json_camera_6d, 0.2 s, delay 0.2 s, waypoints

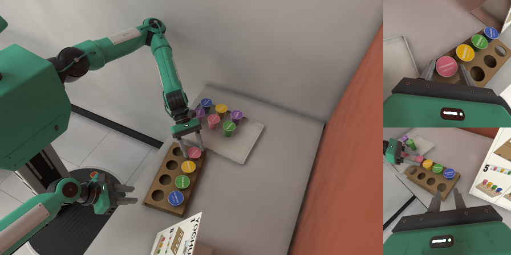R -189 213 903, 72 20 66, 35 71 -60, 32. L 8 94 1124, 32 95 7, -91 32 -27, 60. Base. Camera 982, -1 -64 -77
{"right": {"position": [-0.189, 0.213, 0.903], "rotation": [0.593, -0.670, -0.446, 0.353, 0.714, -0.605], "gripper": 0.032}, "left": {"position": [0.008, 0.094, 1.124], "rotation": [0.273, -0.024, -0.962, -0.908, 0.324, -0.266], "gripper": 0.060}, "base": [0.000, 0.000, 0.000]}

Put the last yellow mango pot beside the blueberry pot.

{"right": {"position": [-0.190, 0.213, 0.902], "rotation": [0.595, -0.673, -0.439, 0.356, 0.711, -0.606], "gripper": 0.032}, "left": {"position": [0.007, 0.087, 1.119], "rotation": [0.278, -0.023, -0.960, -0.906, 0.326, -0.270], "gripper": 0.060}, "base": [0.000, 0.000, 0.000]}
